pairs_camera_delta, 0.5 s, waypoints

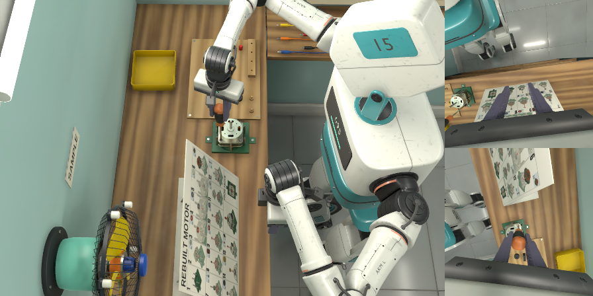R -8 -101 1581, 1 47 88, -93 -33 18, 31. L 127 179 1366, 0 46 89, -2 89 -46, 51. Base. Camera 1578, -1 -46 -89

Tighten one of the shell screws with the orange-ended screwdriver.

R: position x=-3 y=-3 z=+3 rotation rx=+0.6 ry=+30.5 rz=+58.6 grip=-9 | L: position x=+0 y=+0 z=+0 | base forward=+0 left=+0 turn_left=+0.0
